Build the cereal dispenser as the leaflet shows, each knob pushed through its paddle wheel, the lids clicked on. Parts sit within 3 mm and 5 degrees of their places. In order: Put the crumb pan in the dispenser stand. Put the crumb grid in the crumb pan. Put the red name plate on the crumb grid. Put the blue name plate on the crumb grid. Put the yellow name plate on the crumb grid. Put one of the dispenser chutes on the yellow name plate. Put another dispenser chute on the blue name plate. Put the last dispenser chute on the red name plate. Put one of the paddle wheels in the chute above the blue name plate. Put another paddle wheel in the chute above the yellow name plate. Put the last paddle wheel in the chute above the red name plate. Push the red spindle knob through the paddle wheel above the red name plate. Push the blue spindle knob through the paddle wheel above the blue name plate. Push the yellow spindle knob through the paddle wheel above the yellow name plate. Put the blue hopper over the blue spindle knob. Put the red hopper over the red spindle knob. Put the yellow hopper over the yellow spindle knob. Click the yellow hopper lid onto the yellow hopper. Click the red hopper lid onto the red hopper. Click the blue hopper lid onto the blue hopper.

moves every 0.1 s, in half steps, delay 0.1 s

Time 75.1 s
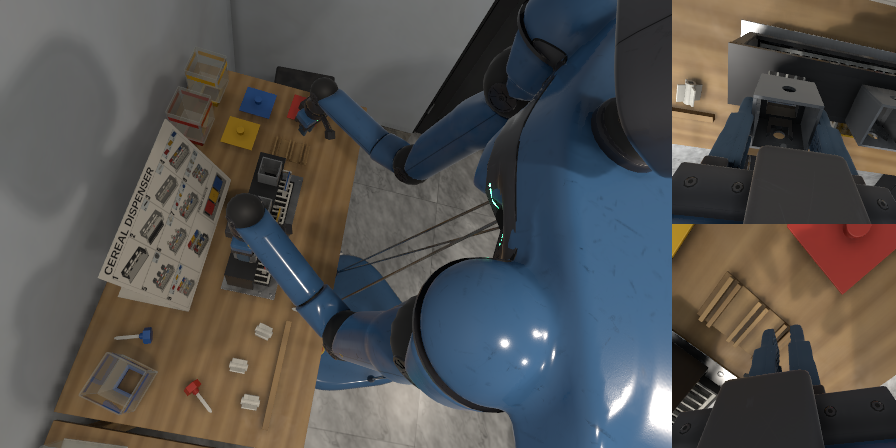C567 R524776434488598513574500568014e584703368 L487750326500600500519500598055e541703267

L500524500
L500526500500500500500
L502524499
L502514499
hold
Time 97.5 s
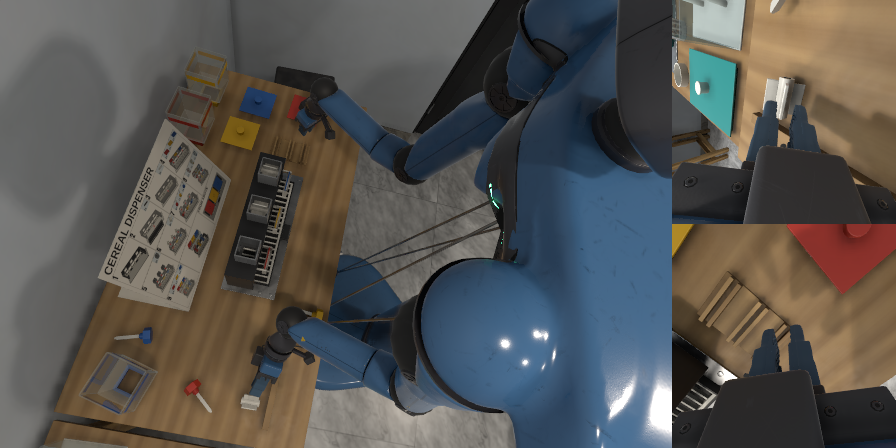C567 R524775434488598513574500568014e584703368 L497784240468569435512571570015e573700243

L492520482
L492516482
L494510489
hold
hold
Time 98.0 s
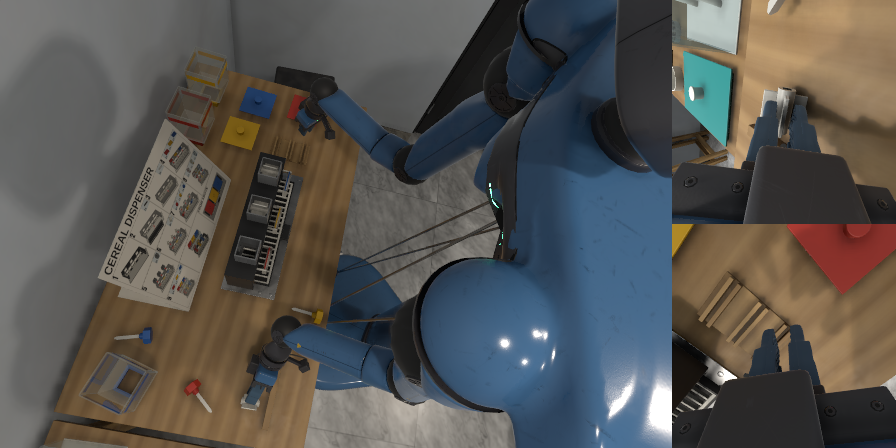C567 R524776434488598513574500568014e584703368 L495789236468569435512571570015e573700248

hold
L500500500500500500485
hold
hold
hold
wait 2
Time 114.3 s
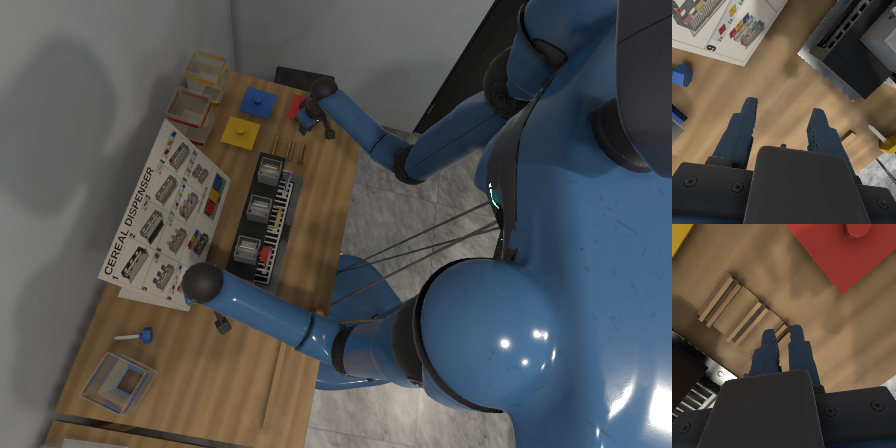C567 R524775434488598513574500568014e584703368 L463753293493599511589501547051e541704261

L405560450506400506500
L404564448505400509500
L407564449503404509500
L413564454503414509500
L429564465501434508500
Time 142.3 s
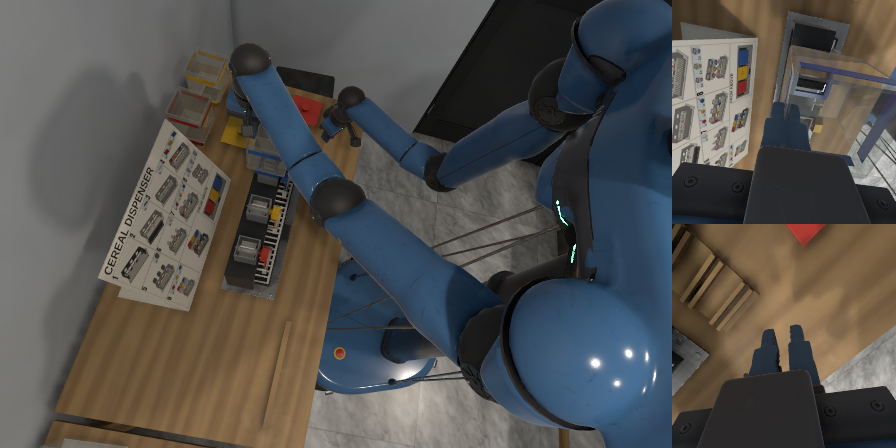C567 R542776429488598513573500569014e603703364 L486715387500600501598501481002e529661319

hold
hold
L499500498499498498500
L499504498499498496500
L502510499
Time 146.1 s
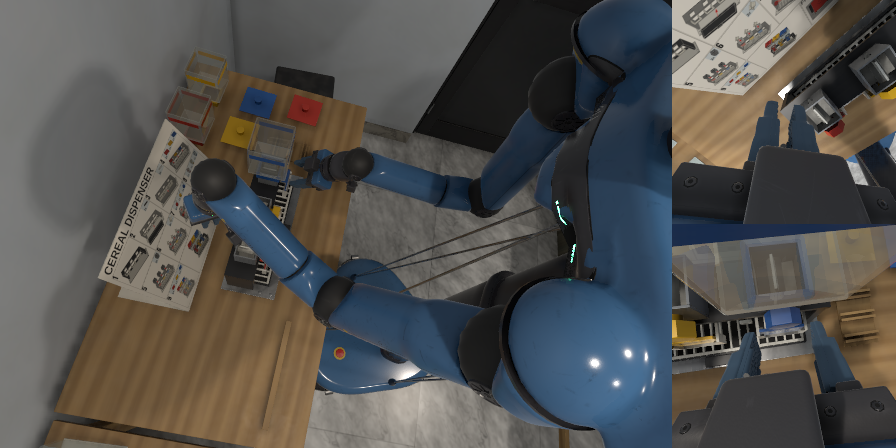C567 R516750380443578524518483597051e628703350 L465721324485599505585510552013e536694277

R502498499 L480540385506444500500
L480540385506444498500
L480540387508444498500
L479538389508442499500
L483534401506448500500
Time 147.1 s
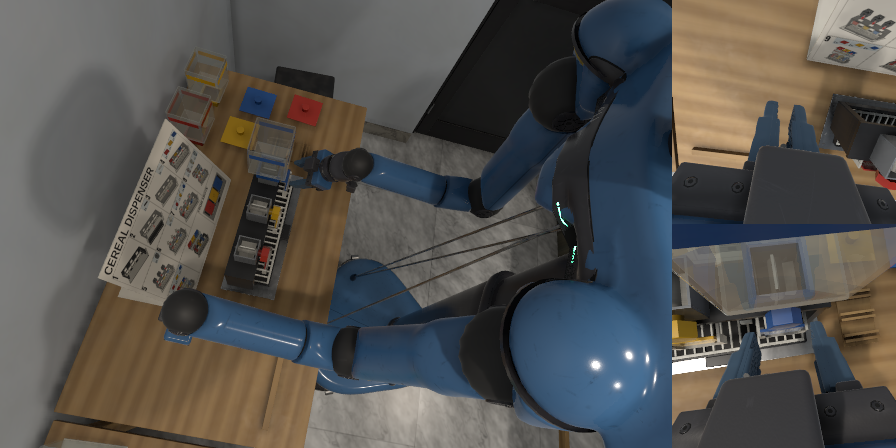C567 R516750380443578525518483597051e628703350 L457738277483598504521499598013e543699259

hold
hold
R490512503
R483526507499498503500
R482528508
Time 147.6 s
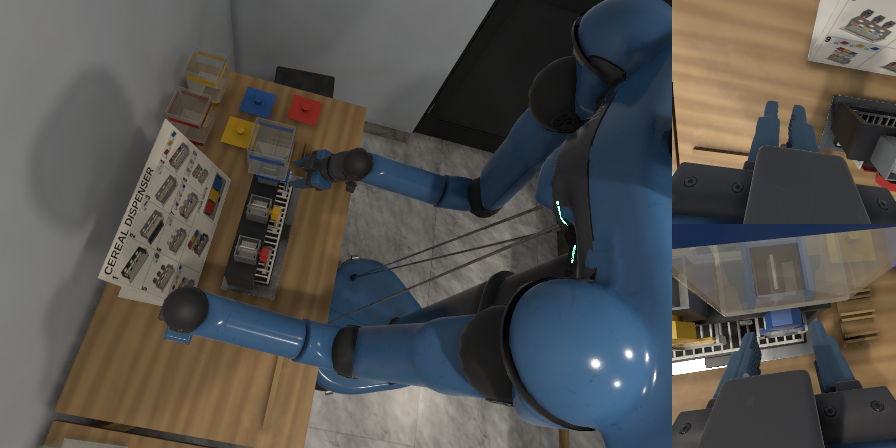C567 R515751380443578525518483597051e627703350 L457738277483598503520501598013e543699260

R482524508498500501500
R483520507
R487518506
R492510502
hold
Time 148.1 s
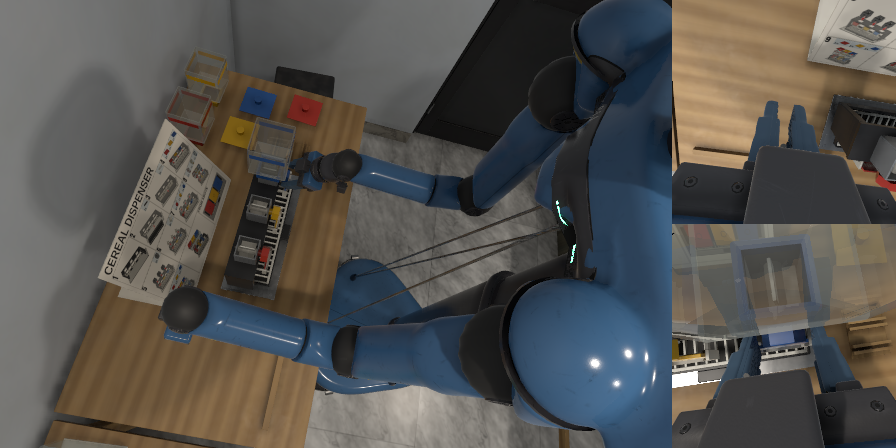C567 R510759383442578523518484597051e621704351 L457738277483598503520501598013e543699260

R500500500
hold
R500500500500500500460
R500500500500500500460
R500498500500500500460
hold
R502500499500500500460
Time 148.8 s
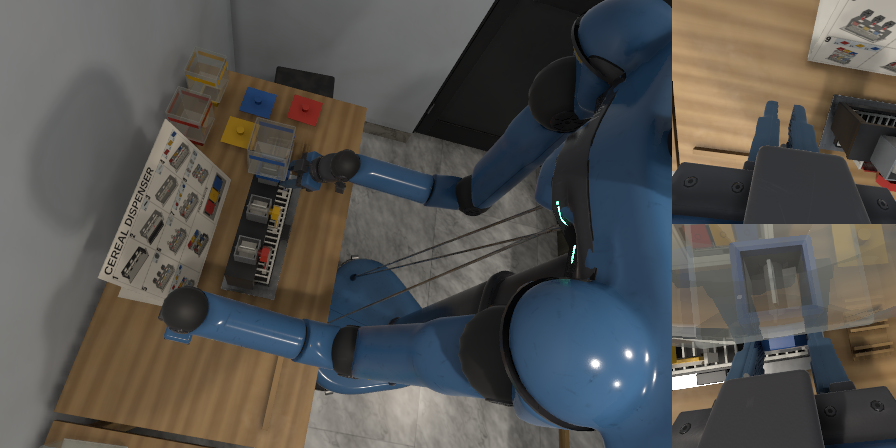C567 R510759383442578523518484597041e621704351 L457738277483598503520501598013e543699260

R502500499500500500490
R500500500500500500490
R500500500496500501490
R500500500490500501500
R500500500484500503500
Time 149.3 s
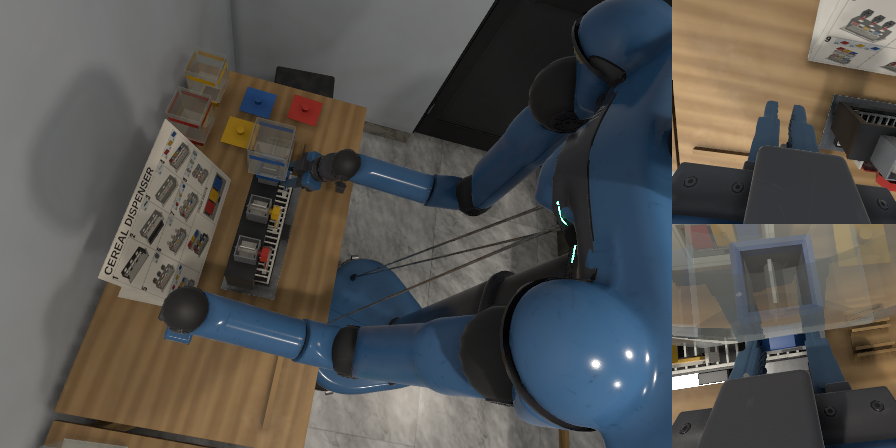C567 R510759382442578521518487598040e621704351 L457738277483598503520501598013e543699260

R499500498482500504500
R499500498486500502500
R498500501490500501500
R498500501494500502500
hold
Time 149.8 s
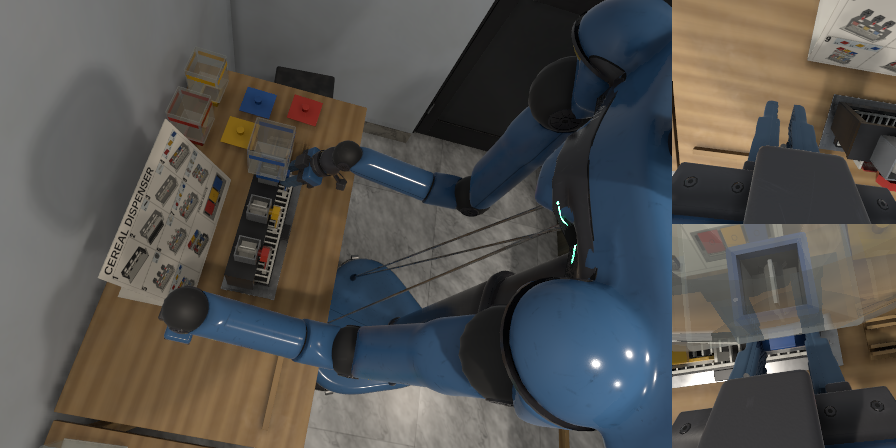C567 R510759382440579511518500598040e621704350 L457738277483598503520501598013e543699260

hold
R500500500500500500511
hold
hold
hold
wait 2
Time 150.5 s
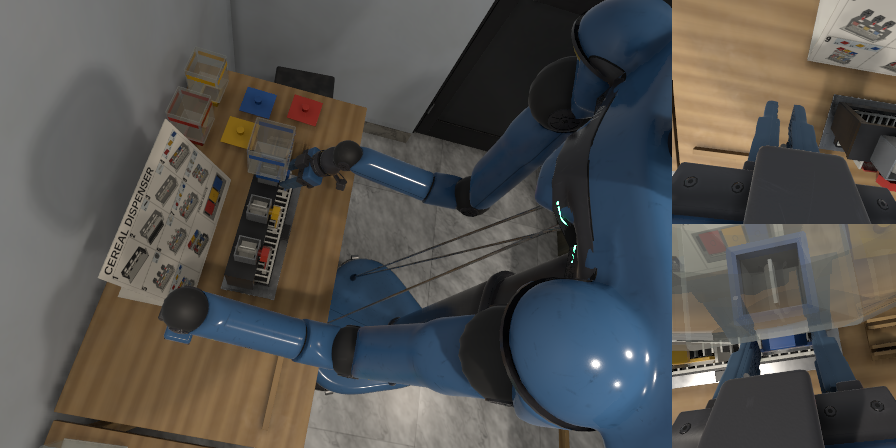C567 R510759382439579511518500598051e621704350 L457738277483598503520501598013e543699260

R504494499 L503504495501498502500
R520474496 L510530472504492511500
R536454495499500498500 L516560445505486523500
R543450497499496496500 L524578423504482532500
R540458500499492496500 L526580416503480537500
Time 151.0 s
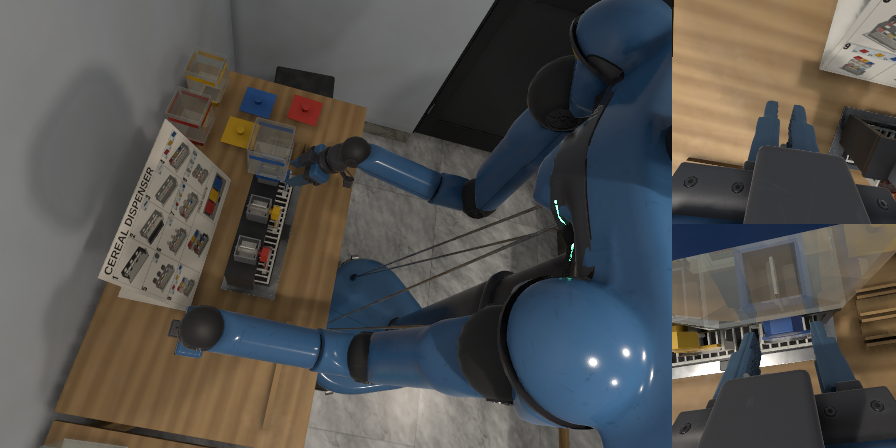C567 R515752382440579510517500598051e625703349 L459747269471596504513500599013e552702257

R521476502 L518552446502486525500
R505494503 L507518483
hold
hold
hold
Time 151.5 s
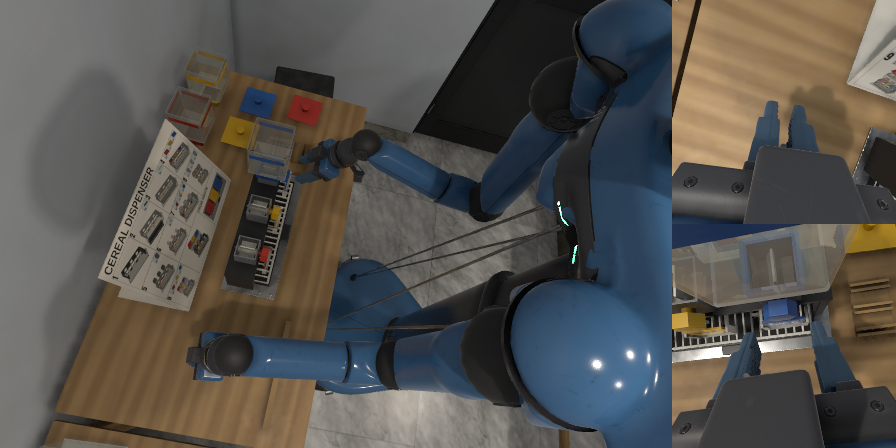C567 R519748382441580508514501599051e628703347 L462756260458591502505500600013e567704254

hold
R504496499
R504496499
L502500499
hold
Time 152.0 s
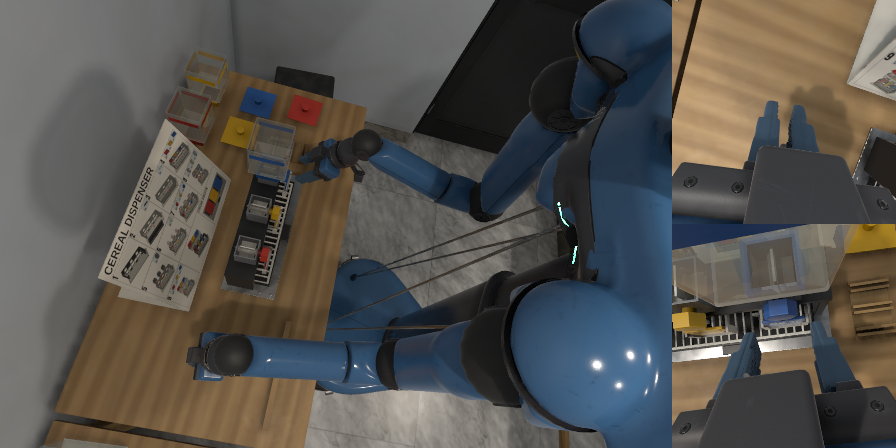C567 R519747382441580508514501599051e628703347 L462756259458591502505500600013e567704254

hold
hold
R515498520500480487463 L508522479501496510500
R531498545500456475500 L512540460502490518500
R543500568504440465500 L509528470500492513500
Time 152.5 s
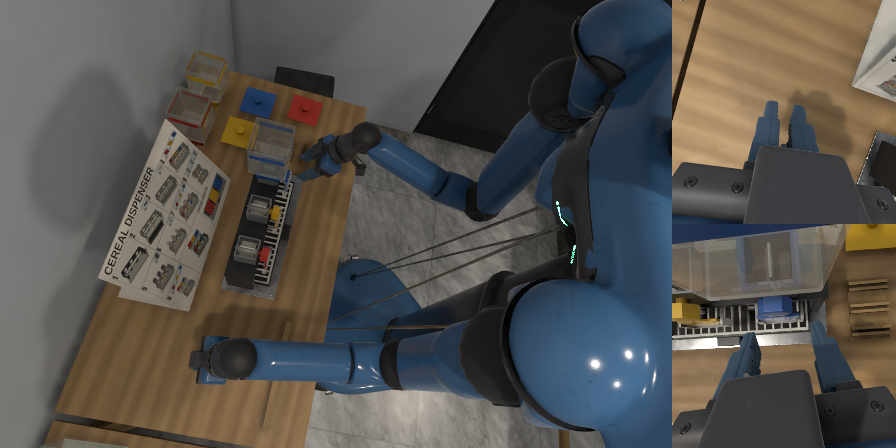C567 R521747385446584502504500600051e626703347 L463760256454589501503500600013e569704254

R548502579506430458500 L503508491
R544502572507438464500 L500502500
R532500555509454474500
R520500529507476483500
hold
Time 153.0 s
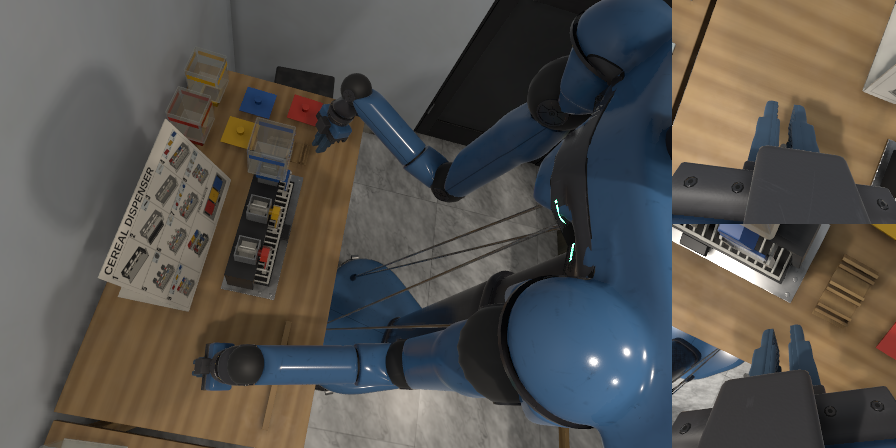C567 R532748403476596487453500588014e606704359 L464762254450587500500500600013e573704254

R504498499
R502498499500500500500
hold
R498500501
hold
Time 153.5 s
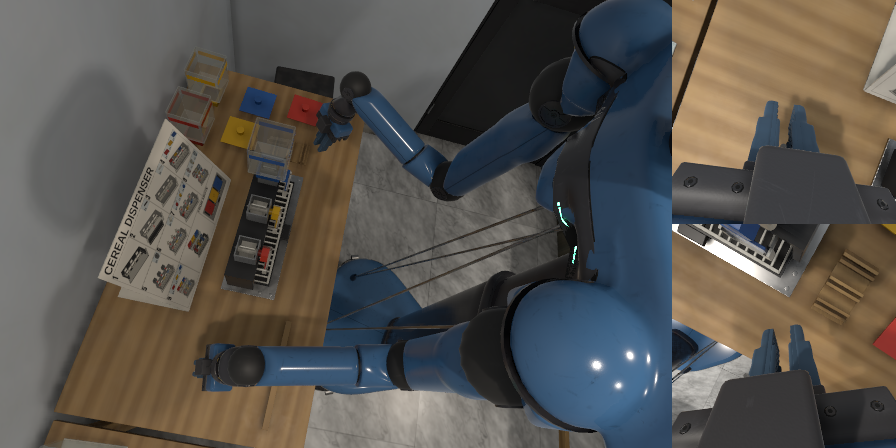C567 R532747402477596487452500588014e606703359 L464762254450587500500500600013e573704254

L498500501
L498500501
hold
hold
hold
B500498502
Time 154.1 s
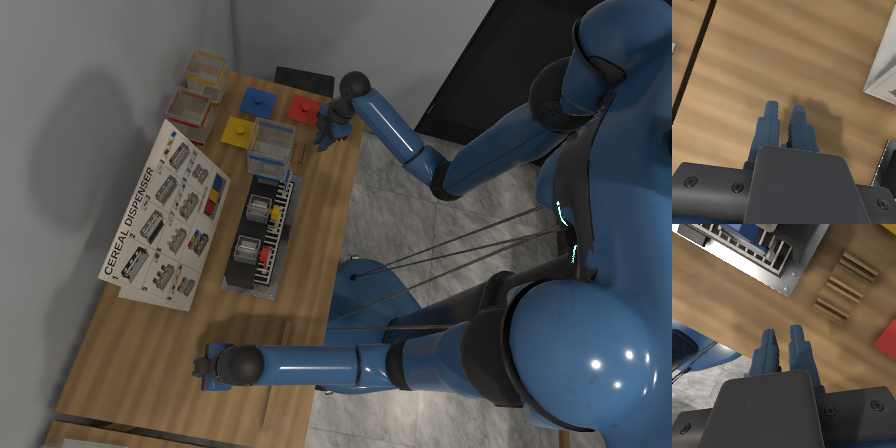C567 R532747402477596487453500588014e606703359 L464762254450587500500500600013e572704254

B502490508
B506480516
B509470523
B511461530
B513453537
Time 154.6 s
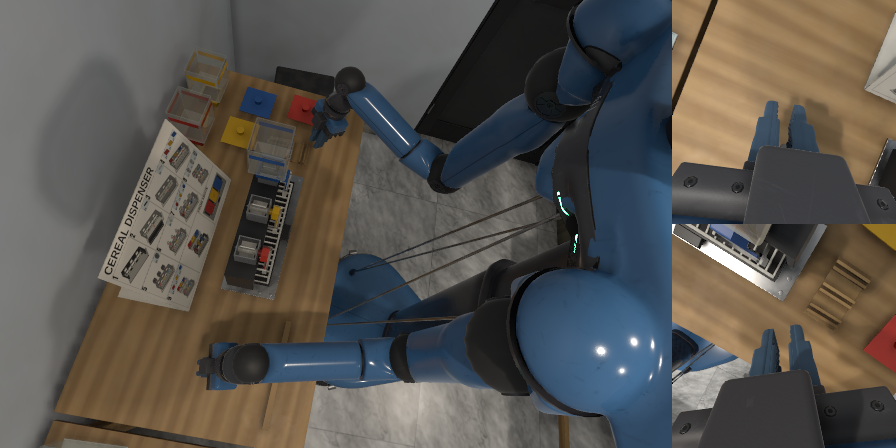C567 R528747407478597486448500585014e603703372 L468762255450587498495500600013e577704264

B516447543
B518442547
B519439549
B519438550
L498500502 B519438550
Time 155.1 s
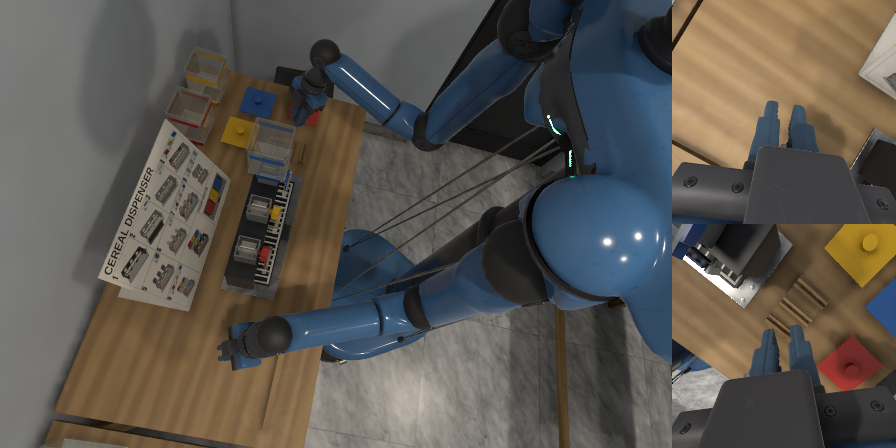C567 R514747423480596483435500576014e595703396 L478762263451587490479500598013e584704286

B518440548
B516444545
B515450540
B513457535
B510466528
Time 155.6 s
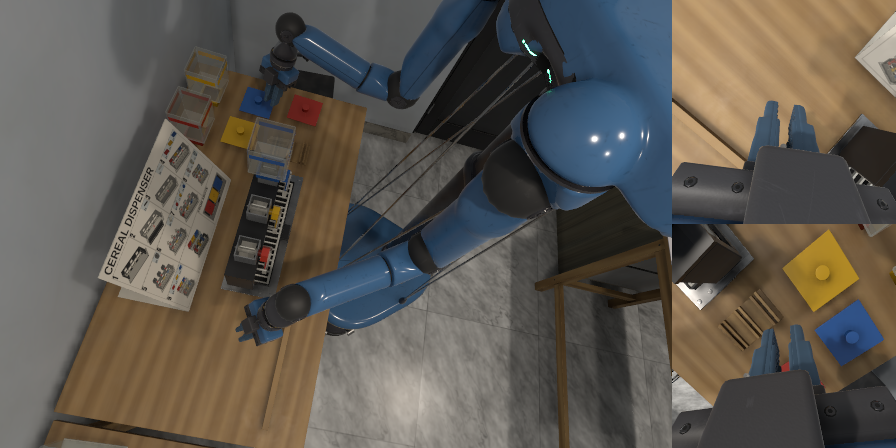C567 R495748438484596479423501563014e580703425 L488762274454587481462500593013e589704315

B507475521
B504484513
hold
hold
hold
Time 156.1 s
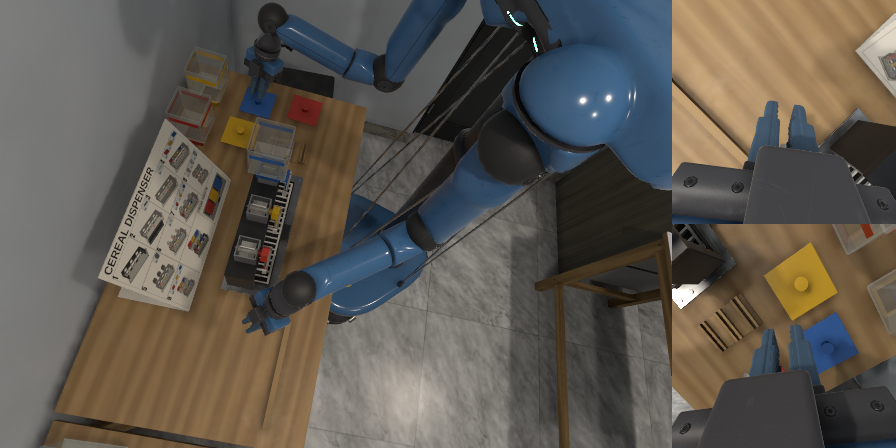C567 R487748442485596478418501558014e572703435 L491762278456587478456501590013e589704326

hold
hold
hold
hold
hold
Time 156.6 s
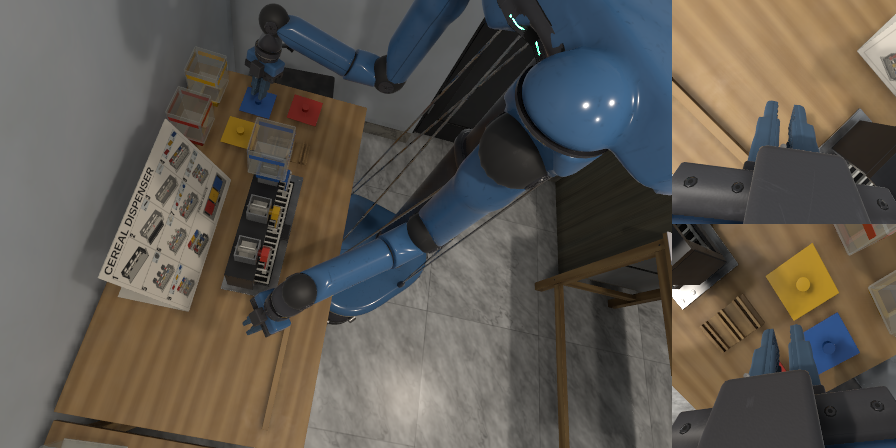C567 R487747441485596478418500558014e573703435 L491762278456587478456500590013e589704326

hold
hold
R469494489505492497500
R436490480511482494500
R415488475515474492500
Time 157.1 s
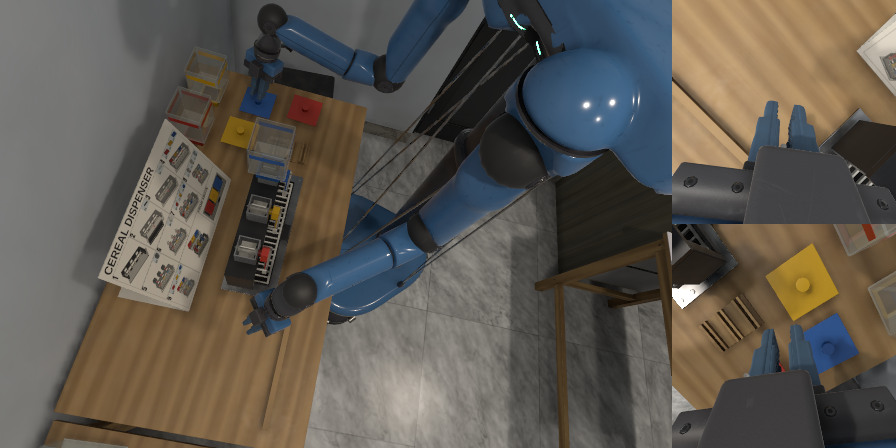C567 R483747440488597480416500554014e564702436 L492762278455587478456500590013e589704326

R401486471518472491500
R400484469520472491500
R405484470519472493500
R423494474515476496500
R444508483510484500500
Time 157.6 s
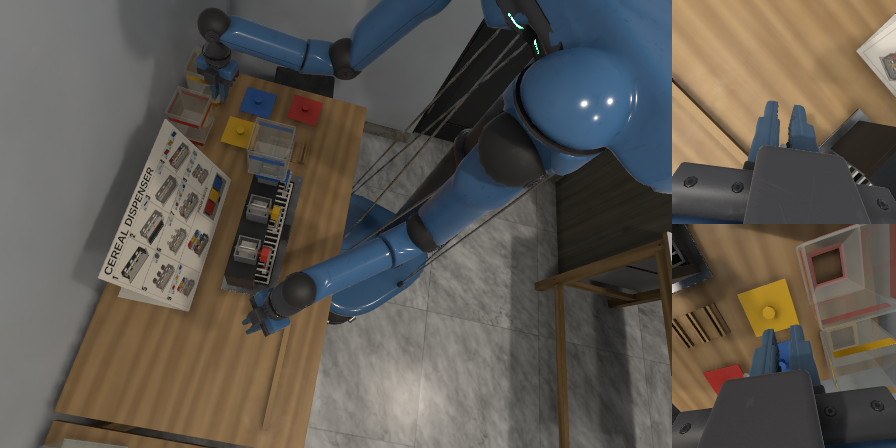C567 R459744432499600494405501532014e539693434 L491762278456587478456500590013e589704326

R467524491508490501500
R484534496
R496524499
R500508502500500500500
R500500500
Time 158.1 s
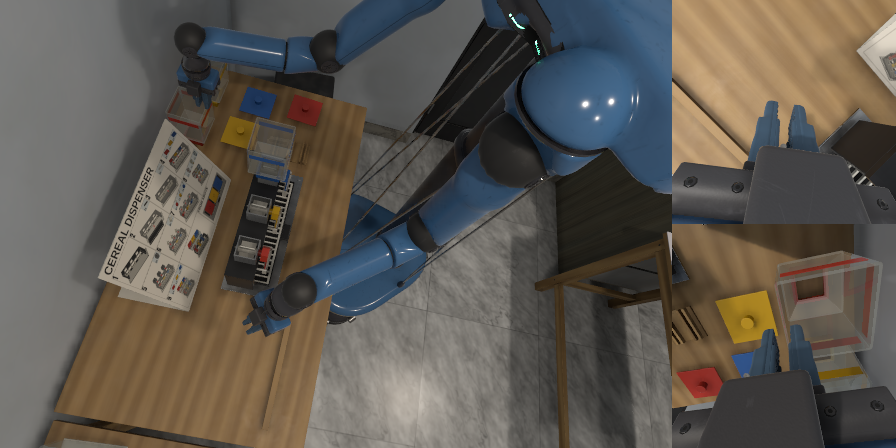C567 R450749430500600500403500524014e530687432 L491762278456587478456500590013e589704326

hold
hold
hold
R500500502
hold
R498500502
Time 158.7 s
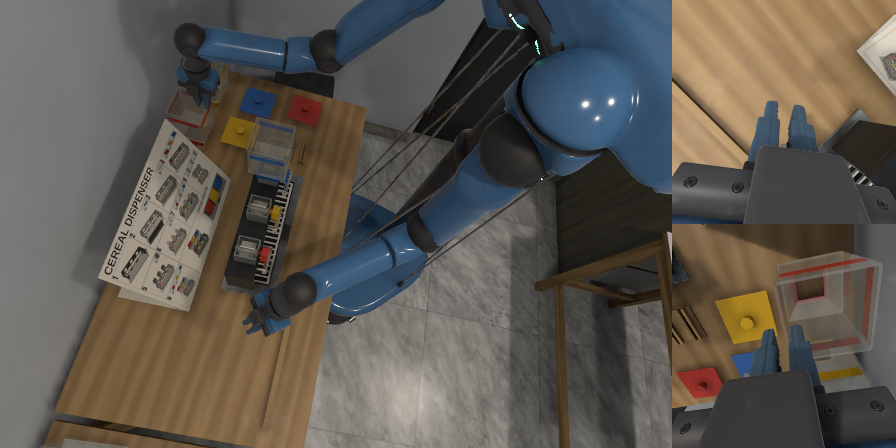C567 R450749430500600500403500524014e530687432 L491762278456587478456500590013e589704326

hold
hold
hold
R502518498
R504534499
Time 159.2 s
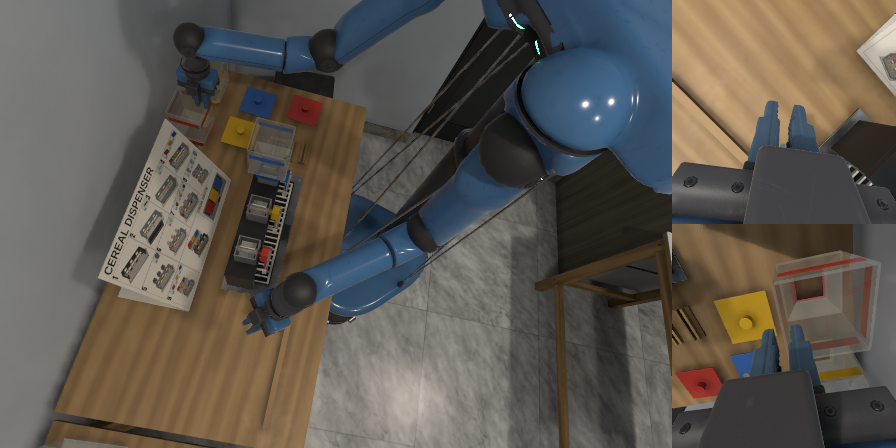C567 R450751430500600500403500524014e529687432 L491762278455587478456500590013e589704326

R504536501
R500530500
R500528500
R500526500
R502516500
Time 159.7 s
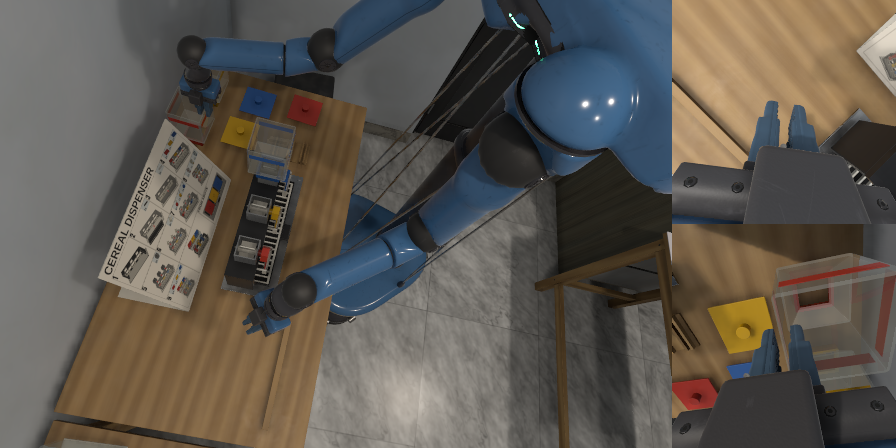C567 R450760430500600500403500524014e528686432 L491762278455587478456500590013e589704326

hold
hold
hold
R500500500500500500486
hold
hold
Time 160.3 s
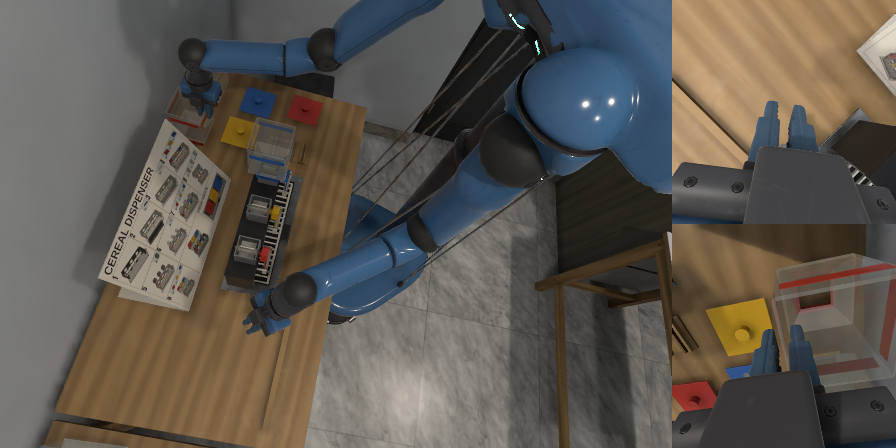C567 R450761430500600500403500524013e528686432 L491762278455587478456500590013e589704326

hold
hold
hold
R502482498500500502500
R505450495497504504500
